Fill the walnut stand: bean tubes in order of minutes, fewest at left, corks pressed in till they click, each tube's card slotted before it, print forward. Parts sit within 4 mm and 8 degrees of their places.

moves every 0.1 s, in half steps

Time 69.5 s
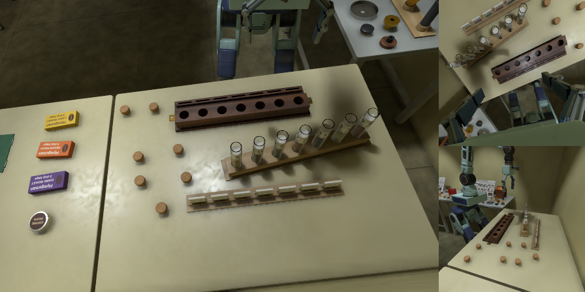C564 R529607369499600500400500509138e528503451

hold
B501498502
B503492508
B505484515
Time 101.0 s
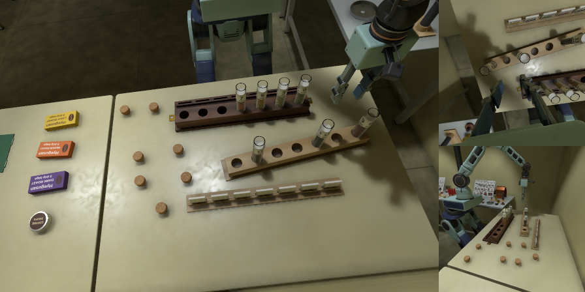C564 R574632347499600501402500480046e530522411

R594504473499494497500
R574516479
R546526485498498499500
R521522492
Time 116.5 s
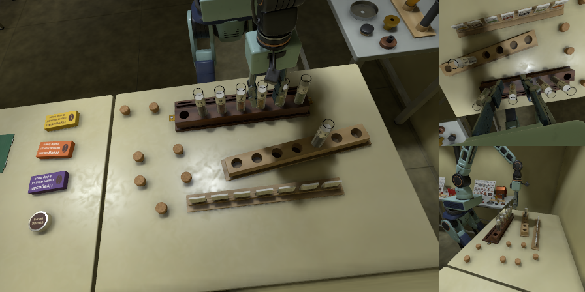C564 R523633348500600501402500482046e509512418

R607500464498496499500
R603500465498494499500
R601500464
R601502464499496497500
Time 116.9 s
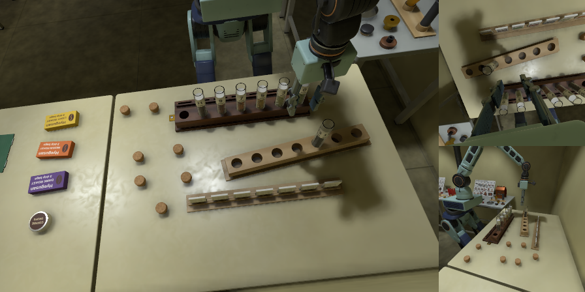C564 R546633340499600500402500479046e519518411

R585512470499496497500
R562520477498496499500
R536522486
R516520495
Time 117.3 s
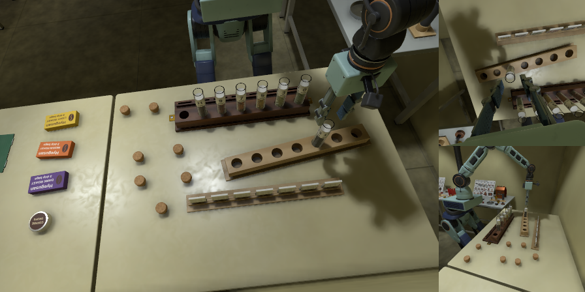C564 R560636335499600500403499477046e527525405

hold
hold
R500500500
hold
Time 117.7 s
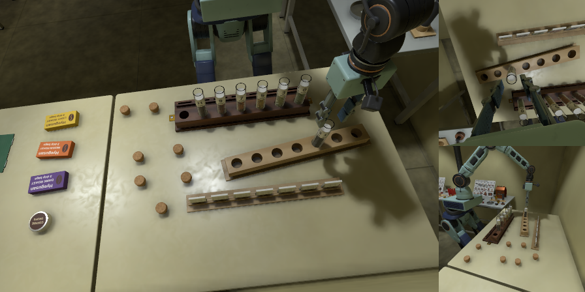C564 R561638335500600500403500477046e527526405

hold
R500512500
R502524501
R502536501
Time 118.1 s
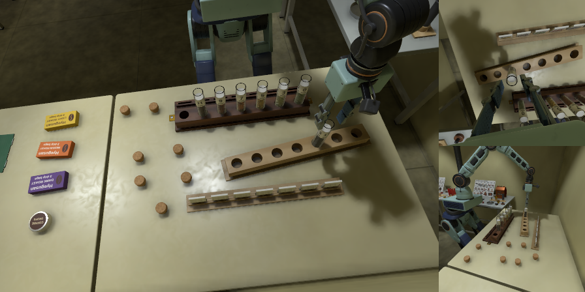C564 R561641335500600500403500477046e527526404

R500540500
R498532499
R498518499
R500508500
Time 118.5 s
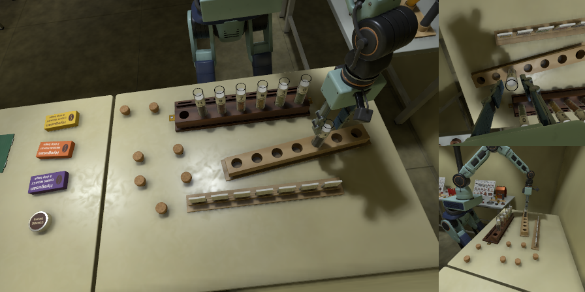C564 R561647335500600500403500477046e528529402

hold
hold
R500498500500500500460
R500500500500500500460
R500500500500500500460
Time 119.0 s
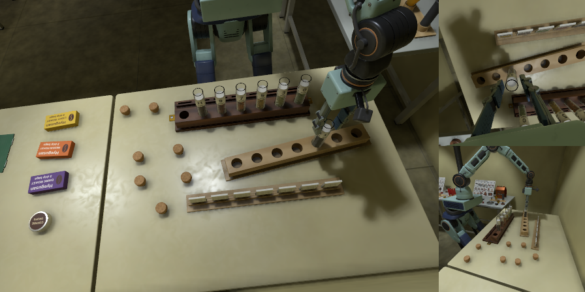C564 R561647335500600500403500477044e528529402

R500500500500500500461
hold
hold
hold
hold
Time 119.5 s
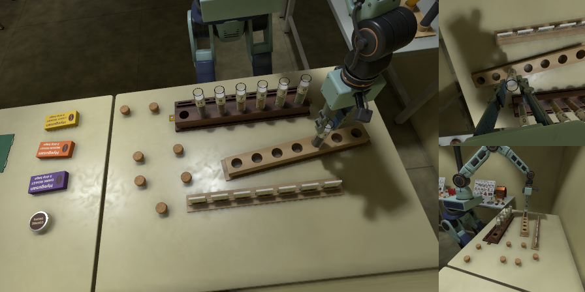C564 R561647335500600500403500477029e528529402

R500486500
R500468500
R499442502
R493428502
